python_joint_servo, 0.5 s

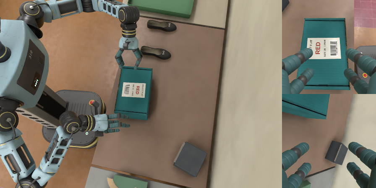R joints 31 55 -28 138 38 -81 43, 499 -182 211, 75 18 -64, 62 14 77, 59, tips 19 -38 131, 19 37 131, -19 38 131, -19 -38 131. L joints 65 41 -48 94 100 -86 46, 506 88 228, 0 -65 -76, -100 3 -3, 49, tips 19 33 131, 19 -33 131, -19 -33 131, -19 33 131. Torso joints 646. Base. Camera 643 -378 1158, -7 33 -94, 100 9 -4
right.servo_j([0.545, 0.953, -0.496, 2.409, 0.671, -1.409, 0.754])
right.gripper.move(0.059)
right.move_thumb(0.019, -0.038, 0.131)
right.move_index(0.019, 0.037, 0.131)
right.move_middle(-0.019, 0.038, 0.131)
right.move_ring(-0.019, -0.038, 0.131)
left.servo_j([1.130, 0.708, -0.834, 1.645, 1.737, -1.500, 0.795])
left.gripper.move(0.049)
left.move_thumb(0.019, 0.033, 0.131)
left.move_index(0.019, -0.033, 0.131)
left.move_middle(-0.019, -0.033, 0.131)
left.move_ring(-0.019, 0.033, 0.131)
torso.move(0.646)
base.move(0.000, 0.000, 0.000)

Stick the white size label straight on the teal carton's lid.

right.servo_j([0.546, 0.952, -0.497, 2.409, 0.670, -1.410, 0.754])
right.move_index(0.019, 0.038, 0.131)
left.servo_j([1.144, 0.719, -0.822, 1.630, 1.755, -1.526, 0.784])
left.move_ring(-0.019, 0.032, 0.131)
